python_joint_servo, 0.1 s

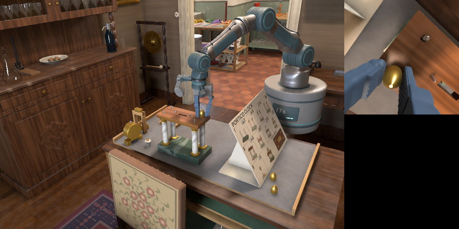R joints 23 50 66 0 63 134, 673 -270 235, 1 -1 -100, 39 -92 1, 25. Torso joints 299. Base. Camera 1617 285 796, -71 -54 -45, -58 81 -6
arm.servo_j([0.396, 0.869, 1.157, -0.004, 1.102, 2.347])
arm.gripper.move(0.025)
torso.move(0.299)
base.move(0.000, 0.000, 0.000)

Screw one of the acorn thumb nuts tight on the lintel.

arm.servo_j([0.395, 0.868, 1.161, -0.003, 1.105, 2.353])
arm.gripper.move(0.040)
